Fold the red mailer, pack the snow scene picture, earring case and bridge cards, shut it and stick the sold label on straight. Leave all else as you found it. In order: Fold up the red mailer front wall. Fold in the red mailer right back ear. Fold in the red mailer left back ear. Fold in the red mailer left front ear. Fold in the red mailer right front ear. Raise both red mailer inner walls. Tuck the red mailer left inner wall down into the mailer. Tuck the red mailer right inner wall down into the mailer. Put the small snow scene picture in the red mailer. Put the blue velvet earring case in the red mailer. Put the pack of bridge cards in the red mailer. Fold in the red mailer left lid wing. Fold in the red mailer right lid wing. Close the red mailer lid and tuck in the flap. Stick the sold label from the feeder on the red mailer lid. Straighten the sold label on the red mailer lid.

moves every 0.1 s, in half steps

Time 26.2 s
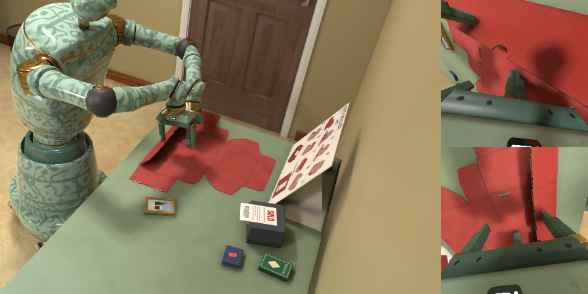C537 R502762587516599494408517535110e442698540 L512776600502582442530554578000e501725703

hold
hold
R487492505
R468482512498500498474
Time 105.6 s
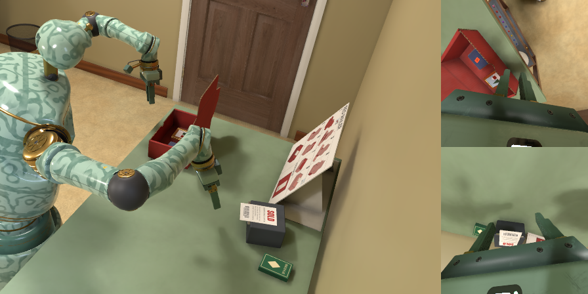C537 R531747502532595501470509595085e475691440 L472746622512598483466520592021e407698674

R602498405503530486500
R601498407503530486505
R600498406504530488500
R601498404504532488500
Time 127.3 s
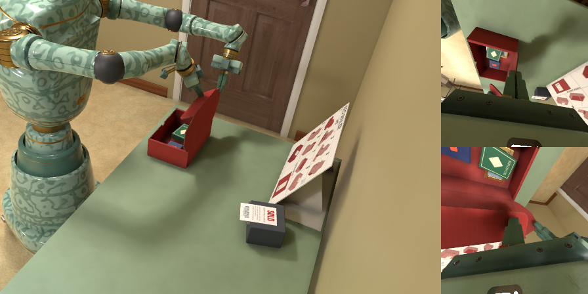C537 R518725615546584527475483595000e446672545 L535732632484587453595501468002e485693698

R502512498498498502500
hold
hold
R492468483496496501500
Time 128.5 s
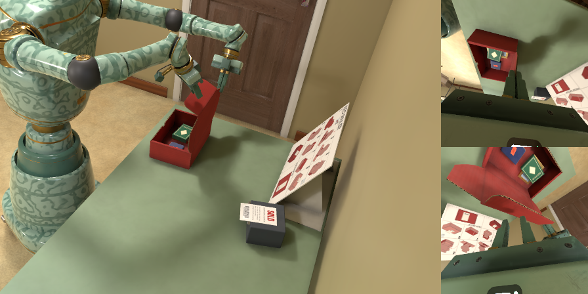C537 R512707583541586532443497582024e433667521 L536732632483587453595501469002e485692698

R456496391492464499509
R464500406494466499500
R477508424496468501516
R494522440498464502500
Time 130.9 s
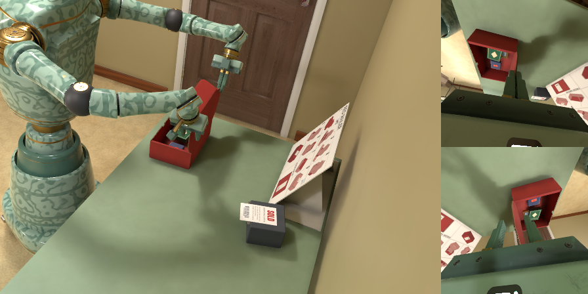C537 R511730557514587548405498531040e432685519 L535732632483587453595501469002e485692698

R500498500500500500460
hold
hold
hold
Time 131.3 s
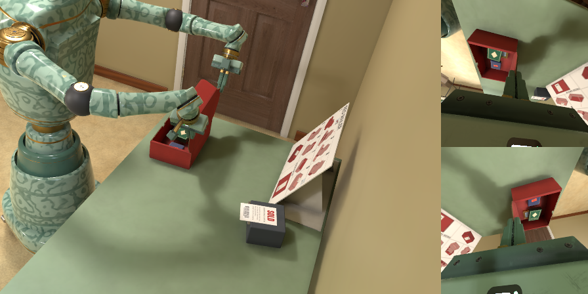C537 R512730557514587548405498531002e432685520 L536732632483587453595502469002e485692698

hold
hold
R492498503500514500500 L492498501500486500500
R487498506500532500500 L486498502500468500500e489502550
R479498511500550498500 L476498503500450500500
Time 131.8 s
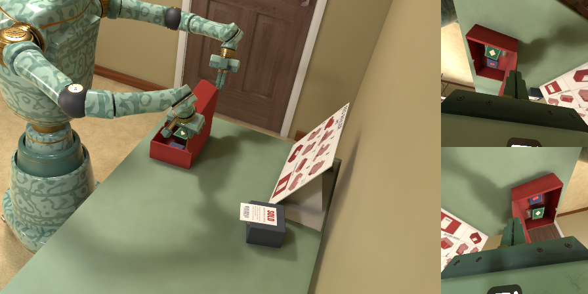C537 R510730558521587544411499546002e429685516 L534732632491587451599501484002e484693703

R476498516502562498500 L472498500500438500500
R475498522502570500500 L467500497500430502500
R477498525502576500500 L467500493498424502500
R480496531502576500500 L468500488500422502500
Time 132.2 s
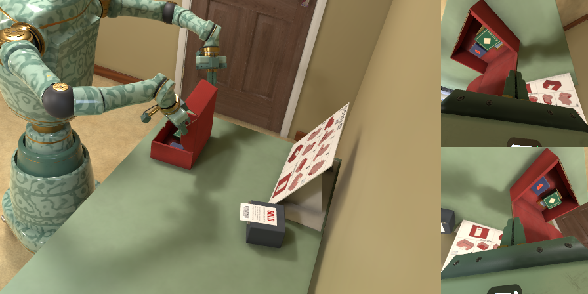C537 R505730562542587527446499584002e421681508 L528732631518586453593500537002e479692717

R484496533502576500500 L469500484500422502500
R491496534502576500500e530458528 L471500480499422504500
R495496535502576500500 L475500477499424504500
R501496534502574500500 L480500475498428502500
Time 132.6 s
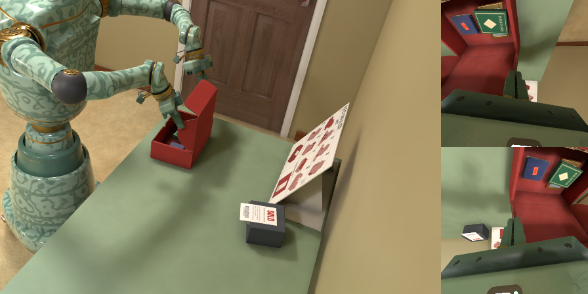C537 R503730569550587501500499600002e426673513 L522732627541587471558501582002e480689715

R504496530502568500500 L486500474498434502500
R505496523502550498500 L491500479498450500500
R502498516501532496500 L494502487498468498500
R492502511499516490500 L488506498495484493500
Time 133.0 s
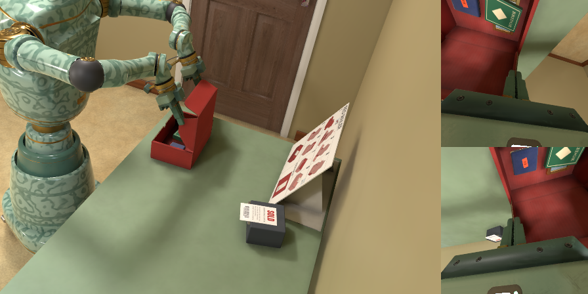C537 R503731573548586484533499595002e435668524 L520732624549586485528501596002e484686704

R481510509495506480500 L479514505494494483500
R471518510492500471500 L469522510490498473500
R464526513491500465500 L464530513489500467500
R462532514488500461500 L464536513489500463500
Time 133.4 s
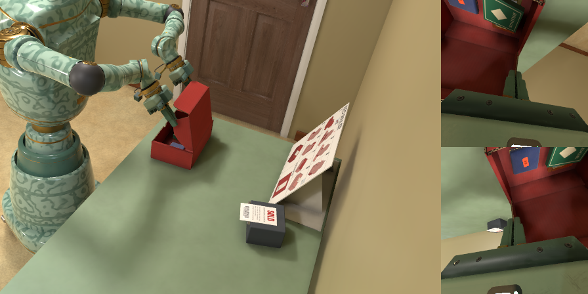C537 R497735575567571478533498594002e435671524 L514736626568571479528502596002e482692709

R464536513488500461500 L464542513489500463500
R469538512491498463500 L469544510487500465500
R473536512491498467500e503582510 L473544510490500469500
R481530511493498477500e497580505 L481538509493500479500
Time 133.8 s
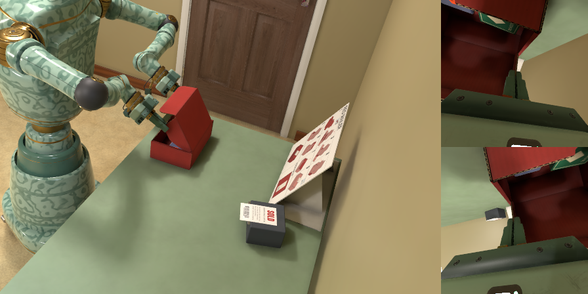C537 R491742577582550473533497594002e437684526 L509742627583549474529503596002e478705712

R489522508496498484500e492558501 L487530506496500488500
R495512505e496526499 L492520503498500498500
R499506504502498502500 L496514503501500504500
hold
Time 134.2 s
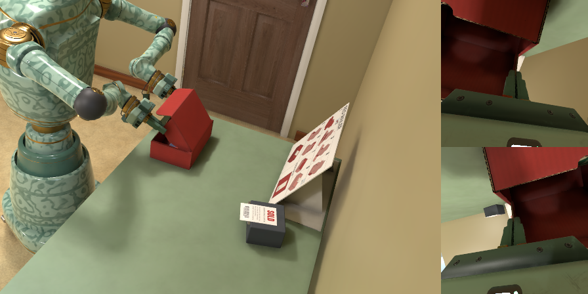C537 R490744577586541471533497594002e436693527 L507745628587540473529503596002e476709712

hold
L496510503503500508518
L490506503e502494500
L477492509e501492506
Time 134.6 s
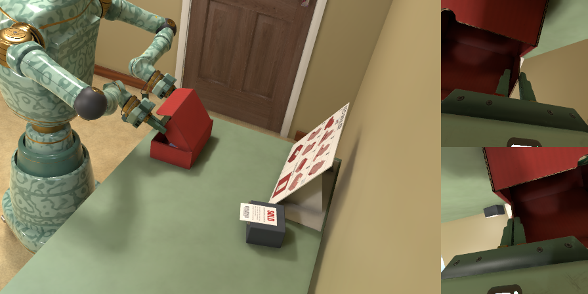C537 R490744578586542472532497595002e436693527 L506745628586543473528503596020e476709712

L468480517501500508500
L477478521502502516500
L495478525505504523500
L513474535510506539500
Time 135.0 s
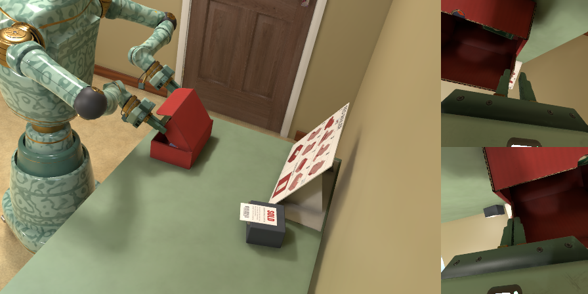C537 R490744578586542472532497595002e436693527 L502741633579555473530504595020e475705717

L522468539509508551497
L524466529507508548500
L530468510504506540490
L552460483504504542500
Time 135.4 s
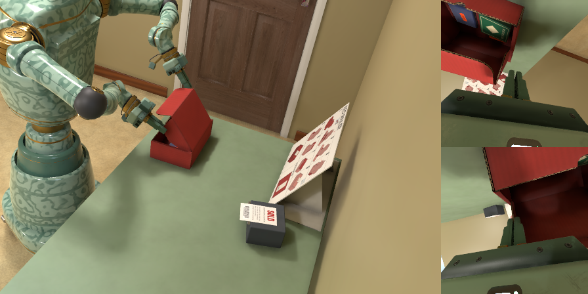C537 R490744578586542472532497595002e436693527 L508734637556578472532510594004e475690725

L568448466503506548495
L553458462500506540500
L530480467500504528500
L515510449502504528500
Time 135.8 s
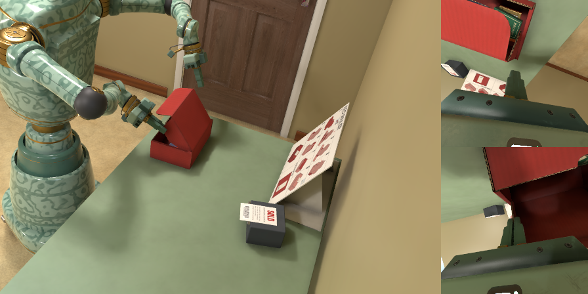C537 R490744578586542472532497595002e436693527 L518728630532590472532518593000e480683716

L513530419503508536500
L514544397504510544500
L509546394502510544500
L484540415502506528500
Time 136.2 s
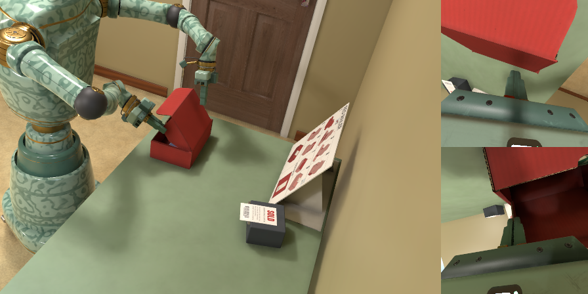C537 R490744578586542472532497595002e436693527 L521735611504596473531525592000e487685692

L462530445
L468516474500500500500
hold
hold
hold
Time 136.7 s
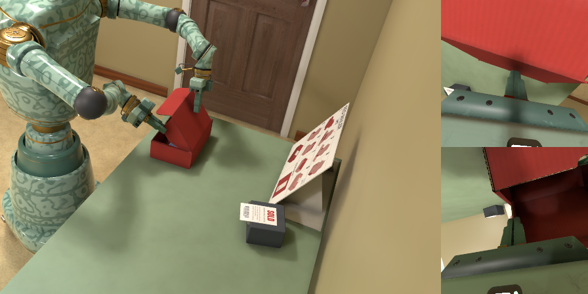C537 R490744578586542472532497595002e436693527 L515739604500596473531526591000e487687685

R496502501503500504518e495506495
R490500501e491514491
R477488505503500504500e484524486
R464478505503500506500e479528481 L498500500
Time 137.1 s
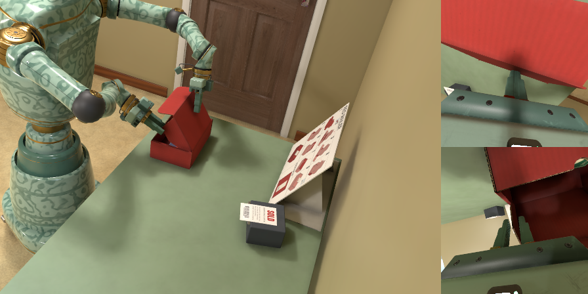C537 R489744578586544473532496595020e434696525 L515739604500596473531526591000e487687685

R467476497506500513500e476514471
R479476483511498523500e474482459
R487472467517498536500
R488464459523498545494
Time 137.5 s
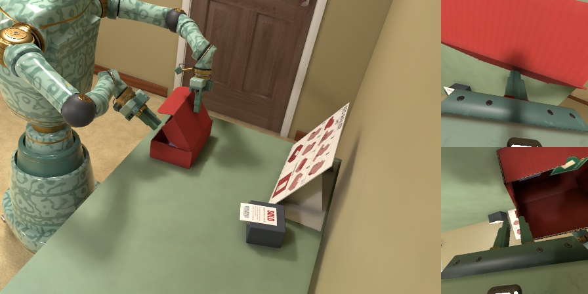C537 R483738575578559478532494595020e429693517 L515739604500596473531526591000e487687685

R490456473519498536500
R491452491513498520482
R491442509
R492436517502500502500
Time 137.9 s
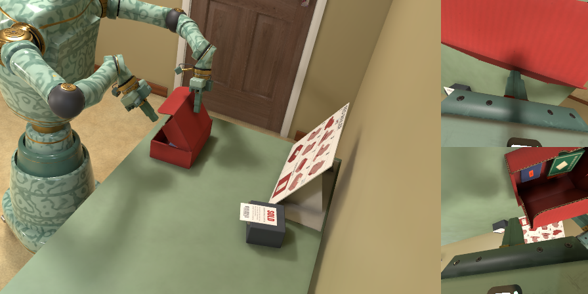C537 R481730572566573485532490594000e424681511 L515739604500596473531526591000e487687685

R497452523502500500500
R504476530502502498500
R521492562501502492500
R538498596500502488500e573492589
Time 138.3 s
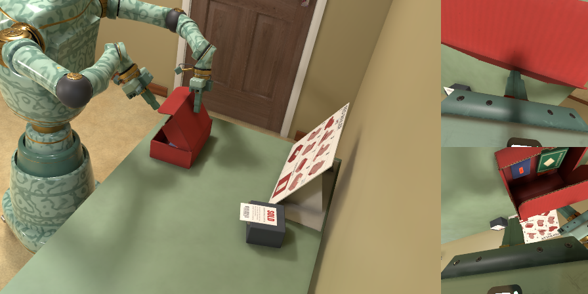C537 R481722578567573486532489594000e430677517 L515739604500596473531526592000e487687685

R545502615500500486500
R540502609500500488500
R522502570501500492500
R508498527499500496500
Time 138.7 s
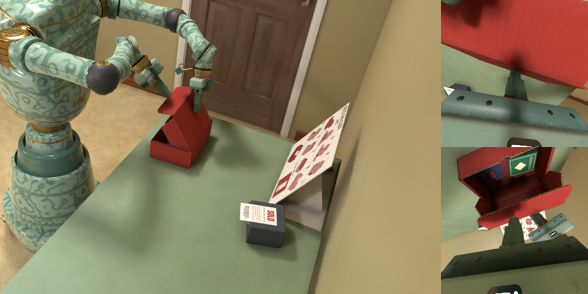C537 R490722601573567485532486594000e443676537 L515740604500596473531526591000e487687685

hold
hold
R493532507 L494504503
R488562514 L488508504
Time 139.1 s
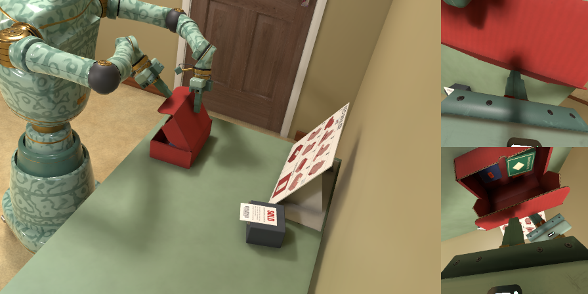C537 R489724601573566485532486594000e444678538 L515740604500596473531526591000e487687686

R486574512 L485512506500498502500
R489570506 L485512506
R496564503 L484512504500500500500
R502558500500498500500 L486512504
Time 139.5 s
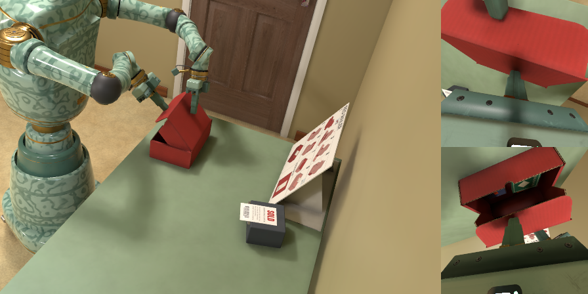C537 R488738603573566485532486594000e444688540 L513742605500596473530526592000e487689688

R504548497 L486514504
R504542497e496522503 L486516504
R504538497e499516504 L486516504
R504530497 L484520504
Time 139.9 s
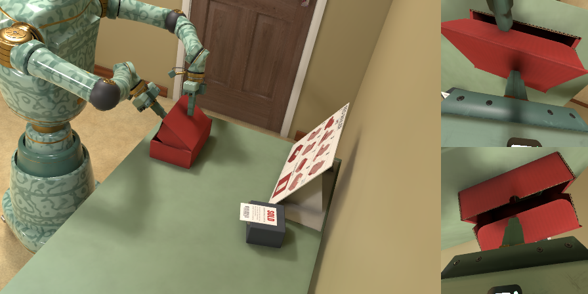C537 R488749603574566485531486594000e443693541 L510745606500596473531526592000e486690689

R502518498 L485524506
R500506498 L485528506
R492500503 L486530504
R482492505 L486532504
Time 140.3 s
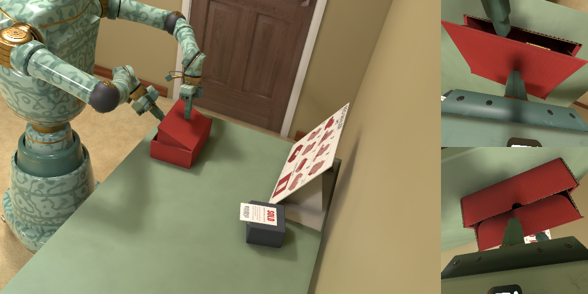C537 R487751603573567486531486594000e443695541 L507750607500596472531526592000e486693691

R465474497503500506500 L488534504
R454460486504500512500 L490536503
R464468489503500510500e497472480 L494532503
L496530503
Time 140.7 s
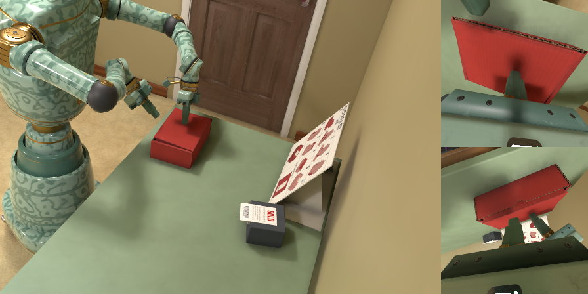C537 R480746602570570487531486594000e442692538 L506756607500596473531526592000e485697691

L498524500
L498518500
L498514500
hold
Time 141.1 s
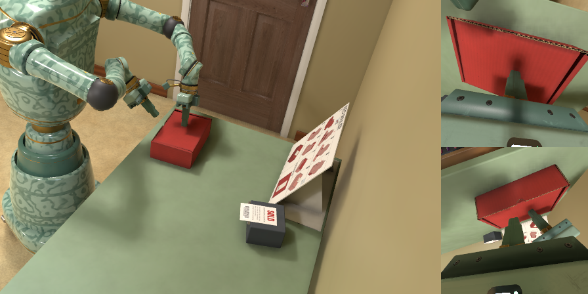C537 R480746602569571487532486594000e443691538 L506759607500596472531526591000e485698691

hold
hold
hold
R502500500
R504500499
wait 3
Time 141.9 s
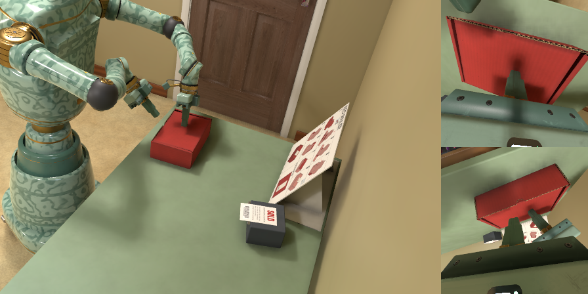C537 R480746602569571487532486594000e443691538 L506759607500596472531526591000e485698691

L498466500e507472503
L498424500
L500428500
L498470500
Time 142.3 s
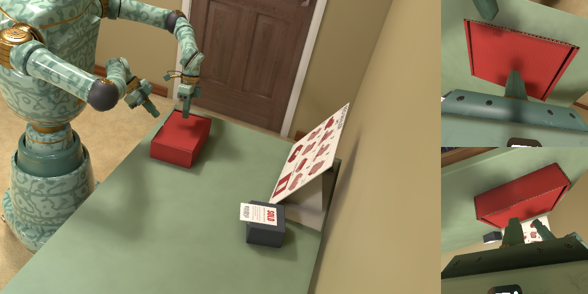C537 R480746602569571487532486594000e443691538 L506749607500596473531526592000e486691692

hold
hold
hold
hold
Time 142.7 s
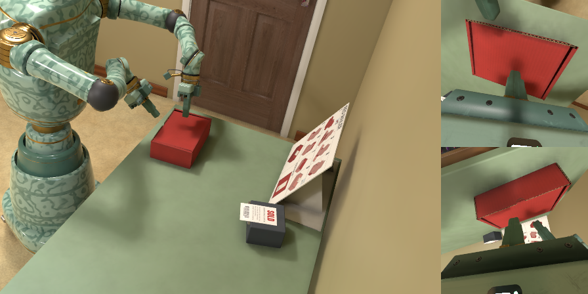C537 R480746602569571487532486594000e443691538 L506748607500596473531526592000e486691692

hold
L500498500
hold
hold
L498498500
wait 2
B503500503
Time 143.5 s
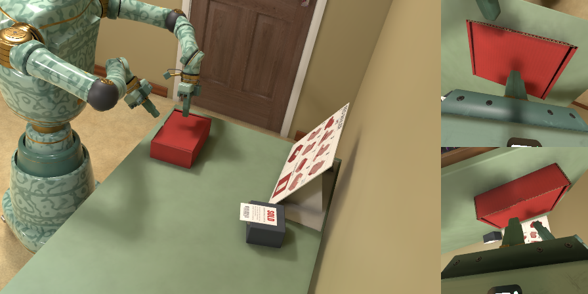C537 R480746602569571487532486594000e443691538 L505748607500596473531526592000e486691692

B507499506
B510498508
B512497511
B515497514
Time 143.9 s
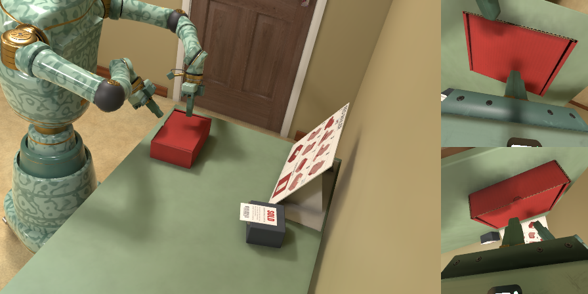C537 R484746602570571489530486594000e448691538 L509748608500596473528526592000e488691693

B518497516
B521496517
B522496519
B523496520
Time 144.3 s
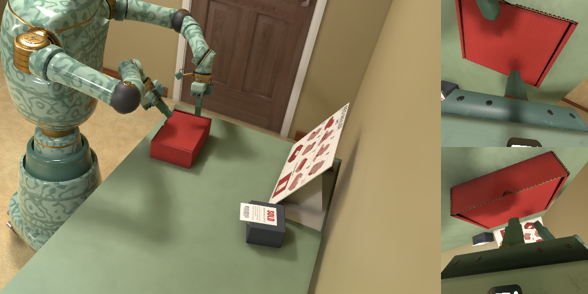C537 R493746604570571493525486596000e461691538 L518748611502596473524526594000e493691695

B524496521
B524496521
B524495521
B522495520
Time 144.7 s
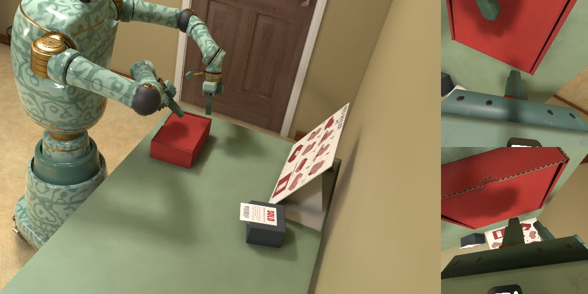C537 R503746607570571496520486597000e475691539 L527748615503596473519526595000e498691697

B521496519
B519497517
B517497515
B515497512
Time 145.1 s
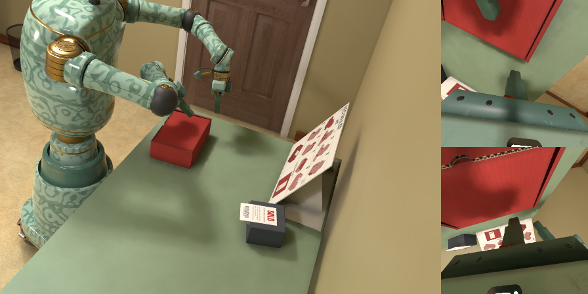C537 R512746610570571500514486598000e487691540 L536748620505596473513526596000e502691700

B512498510
B508499507
B505499504
hold
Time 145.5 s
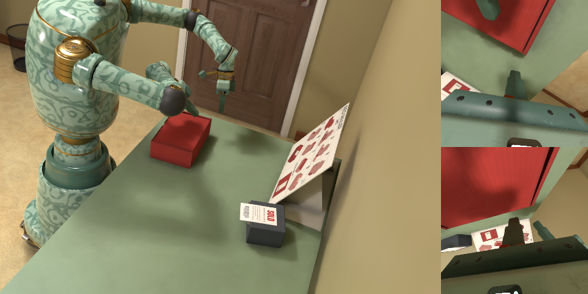C537 R516746611570571502512486598000e493691541 L540748622505596473511526596000e504691701

hold
hold
hold
hold
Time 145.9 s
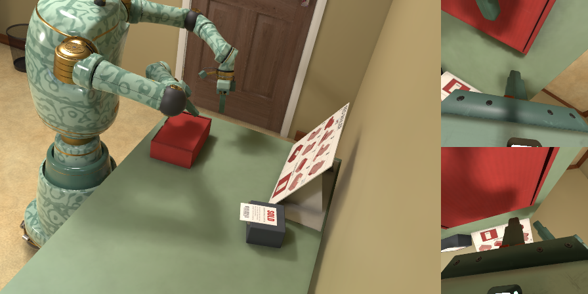C537 R516746611570571502512486598000e493691541 L540748622505596473511526596000e504691701

R511502451516502497510
R525506403534504494508
R528508376543504493500e417508326
R528508376541504493500e399498339
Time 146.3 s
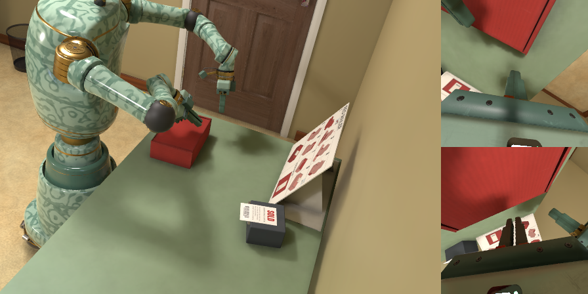C537 R521747595573567514513466593006e483693517 L540748622505596473511526596000e504691701

R528506382541504493504e383494358
R528506384541504493507e374496379
R528506380541504491500e372494401
R528504378543504491504e379496426
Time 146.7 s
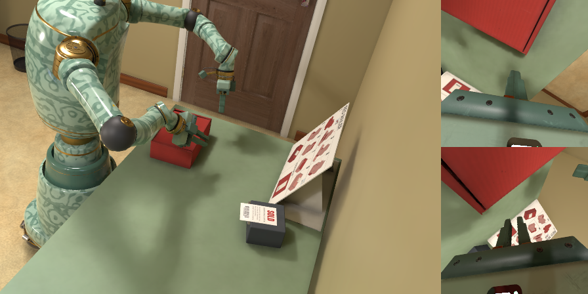C537 R527748570577556529514440579013e458692492 L540748622505596473511526596000e503691701

R528504380543504493500
R528504386541504493503
R522504405532504494500
R515504429524502496500
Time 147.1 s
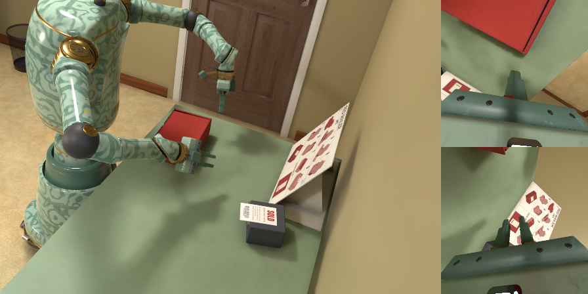C537 R533749547581542541512420558020e438694483 L540748622505596473511526596000e504691701

R514502443520502497500
R514502447518502497503
R514502443520502497500
R514504439520504495500e457566515
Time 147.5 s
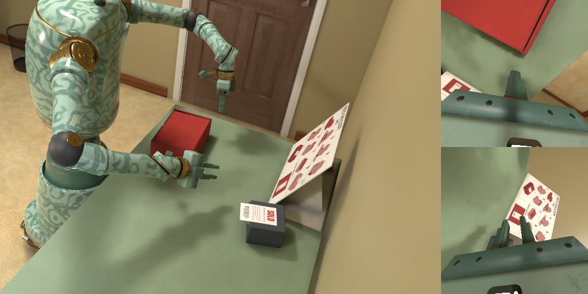C537 R536749535582534546511412546023e429703483 L540748622505596473511526596000e504691701

R514502435520504495500
R517498433522504494504
R522500415530504494500
R527502394537506492500
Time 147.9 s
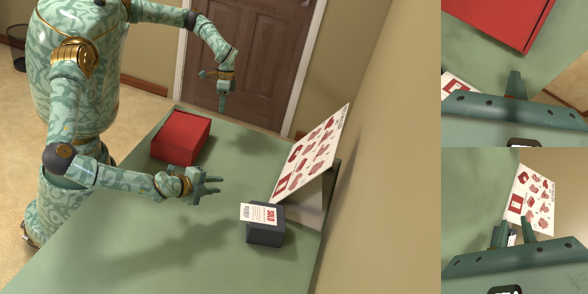C537 R540749519584523549509405529027e425713487 L540748622505596473511526596000e504691701

R527502390539506493500
R525502401534504494503
R519500429524504496500
R511498461514504497500
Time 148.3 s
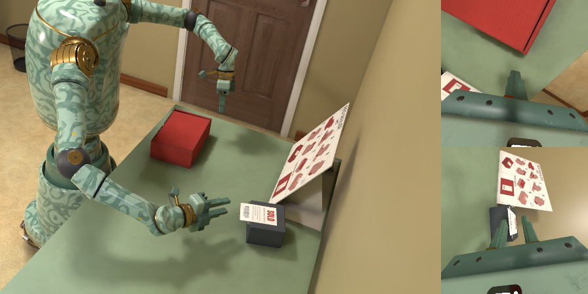C537 R544750500586508550505400507030e433720492 L540748622505596473511526596000e504691701

R505498484
hold
R500500500
hold
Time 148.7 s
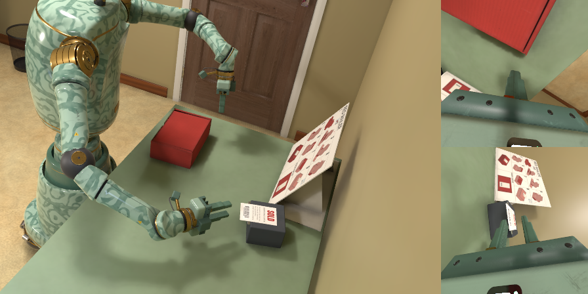C537 R545750496587505549504400502030e434720493 L540748622505596473511526596000e504691701

R500500502500500500497
R511506509500500500497
R525514516
R537518521
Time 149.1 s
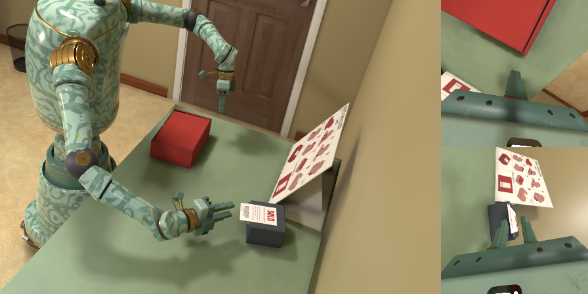C537 R549752498587505549504400502027e437721494 L540748622505596473511526596000e504691701

R543518523500500500497
R537510521
R527504518
R515500511
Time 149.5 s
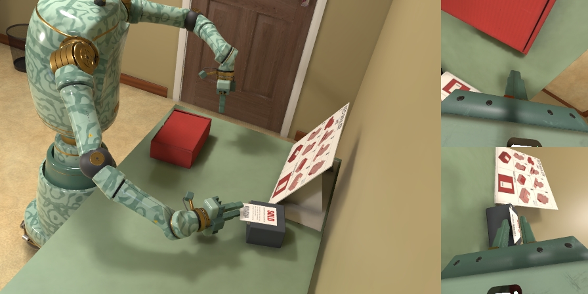C537 R556754502587505550504400502024e445724499 L540748622505596473511526596000e504691701

R508500505
hold
R500498500500500500497
hold
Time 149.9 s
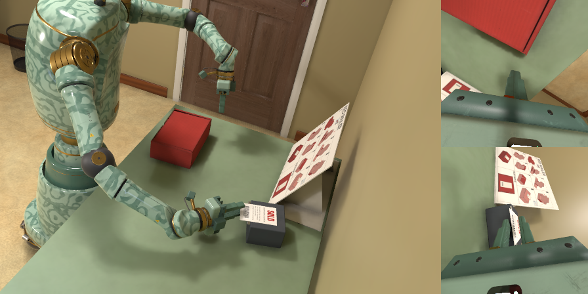C537 R557754503587505549504400502021e446724500 L540748622505596473511526596000e504691701

R498498500500500500479
hold
R500496502
R500500502498500500500
